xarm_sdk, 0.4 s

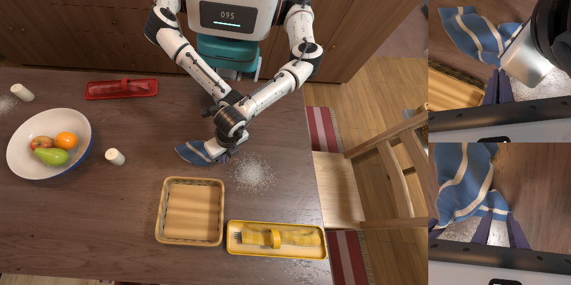R 494 74 16, 0 0 -100, -100 4 0, 33. L 598 78 81, 0 0 -100, -68 73 0, 3. Base. Camera 854 82 754, -42 -7 -90, -19 98 2
right.set_servo_cartesian([493.9, 74.3, 15.6, -179.8, 0.1, -92.5])
right.set_gripper_position(219)
left.set_servo_cartesian([598.3, 77.9, 81.3, 179.9, 0.1, -137.0])
left.set_gripper_position(18)
base.move(0.0, 0.0, 0.0)

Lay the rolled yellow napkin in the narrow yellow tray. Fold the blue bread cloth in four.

right.set_servo_cartesian([493.9, 74.3, 13.8, -179.9, 0.2, -92.4])
right.set_gripper_position(212)
left.set_gripper_position(39)
base.move(-0.1, 0.0, 0.0)
